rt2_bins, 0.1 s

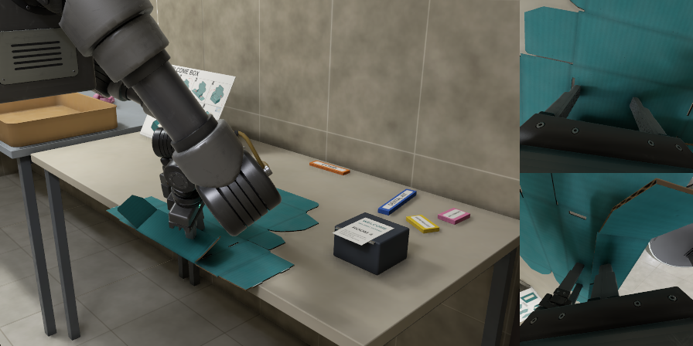R 374 -58 820, 26 37 -89, -81 -42 -41, 0. L 443 51 796, 15 0 -99, 0 -100 0, 90. Base. Camera -260 -966 1353, 64 69 -34, 73 -68 0

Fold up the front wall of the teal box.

0 128 127 128 128 128 128 255 128 128 128 128 128 128 47 128 128 128
